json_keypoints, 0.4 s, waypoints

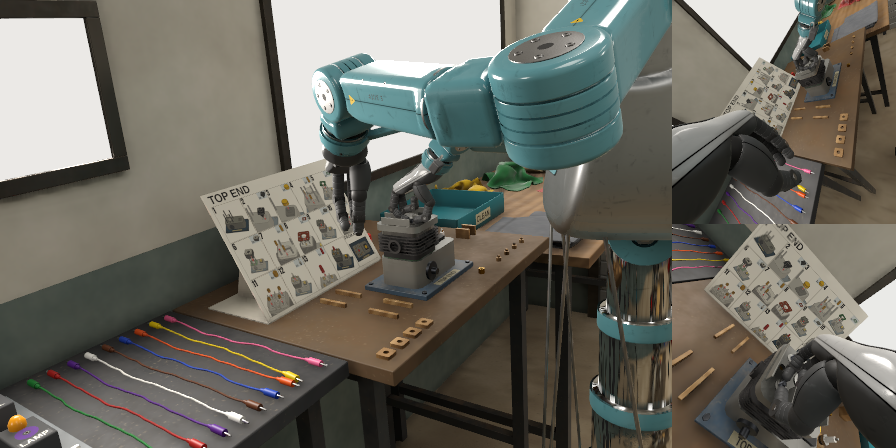R 426 -144 151, -1 -1 -100, 96 -26 0, 3, tips 16 34 106, 19 59 107, 7 45 64. L 391 269 276, 0 0 -100, -57 82 0, 18, tips 15 -30 124, 21 -63 126, 4 -63 126. Base. Camera 85 1021 498, 39 -88 -26, -92 -38 -10
{"right": {"points": [426.2, -142.9, 270.7, 414.7, -140.9, 150.7, 436.4, -146.8, 150.7], "thumb": [16.5, 34.4, 106.5], "index": [18.8, 58.9, 106.6], "middle": [6.6, 44.9, 64.5]}, "left": {"points": [390.6, 269.2, 395.9, 379.6, 285.0, 276.0, 401.4, 253.6, 275.9], "thumb": [15.0, -30.0, 124.2], "index": [20.8, -62.9, 125.7], "middle": [3.7, -63.5, 125.5]}, "base": [0.0, 0.0, 0.000]}

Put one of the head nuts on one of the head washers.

{"right": {"points": [426.3, -143.0, 270.8, 410.7, -139.8, 150.9, 440.6, -148.0, 150.8], "thumb": [17.4, 28.7, 107.3], "index": [17.8, 63.9, 107.5], "middle": [6.6, 44.7, 71.3]}, "left": {"points": [390.6, 269.1, 395.9, 379.5, 285.1, 275.9, 401.5, 253.4, 275.9], "thumb": [15.0, -30.1, 124.2], "index": [20.8, -63.1, 125.7], "middle": [3.7, -64.4, 125.6]}}
